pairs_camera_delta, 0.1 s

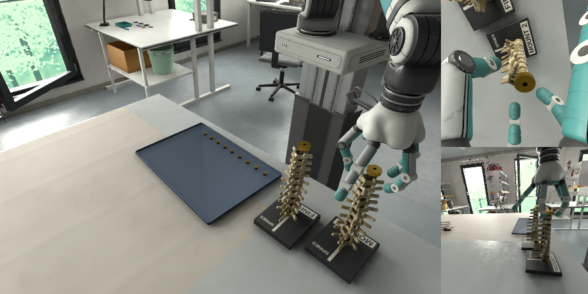R 299 50 559, 2 81 59, 84 31 -45, 65, tips 0 -41 147, 110 -35 132, 24 33 147, -24 33 147, -112 -36 130. Base. Camera 626, -2 -81 -59

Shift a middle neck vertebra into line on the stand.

position x=+1 y=+19 z=+14 rotation rx=-0.1 ry=+0.1 rz=+0.1 grip=+1 thumb thumb_x=+0 thumb_y=+0 thumb_z=+0 index index_x=+3 index_y=-1 index_z=-4 middle middle_x=+0 middle_y=+0 middle_z=+0 ring ring_x=+0 ring_y=+0 ring_z=+0 little little_x=+0 little_y=+0 little_z=+0 | base forward=+0 left=+0 turn_left=+0.0
